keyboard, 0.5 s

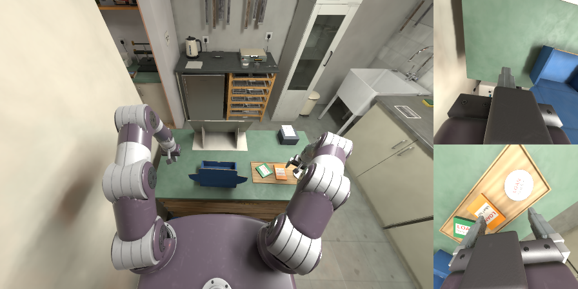R 484 822 449, 8 99 10, 82 -1 -58, 93. L -243 741 476, 0 100 7, 100 0 -1, 0. Base. Head 0 52. Camera 1793, 0 79 62, 100 0 0

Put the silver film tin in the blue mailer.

R> d56 f3 s1 i1 e5 l1 L> d1
